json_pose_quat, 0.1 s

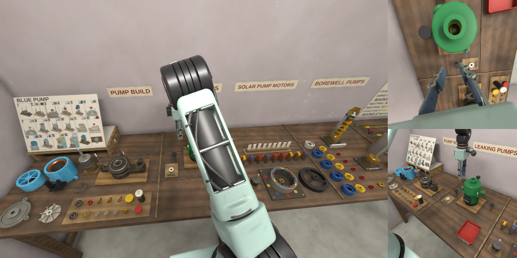R 623 77 204, 0 0 -100, -100 -5 0, 41. Base. Camera 2 119 780, 73 -14 -66, -19 -98 0
{"arm": {"position": [0.623, 0.077, 0.204], "rotation": [0.000, 0.724, -0.690, 0.001], "gripper": 0.041}, "base": [0.000, 0.000, 0.000]}

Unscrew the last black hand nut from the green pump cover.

{"arm": {"position": [0.636, 0.045, 0.229], "rotation": [0.001, 0.550, -0.835, 0.001]}}
